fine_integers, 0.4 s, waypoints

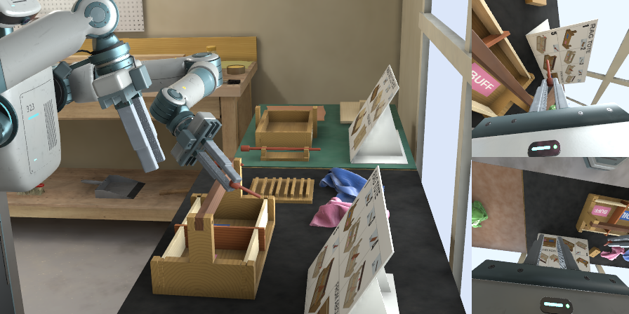R 560 -497 1205, 31 0 -95, 1 100 1, 34. L 646 -189 1052, 66 -53 -54, 58 -9 81, 16. Base. Camera 865 -1544 1559, -14 94 -31, 99 14 -3
55956,-49699,120514,117,28305,90,3442,64576,-18916,105186,17847,12090,3448,1616,0,0,0

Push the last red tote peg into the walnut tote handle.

55994,-49693,120601,113,28295,94,3442,51448,-24608,106032,20586,6672,6233,39,2,2,2
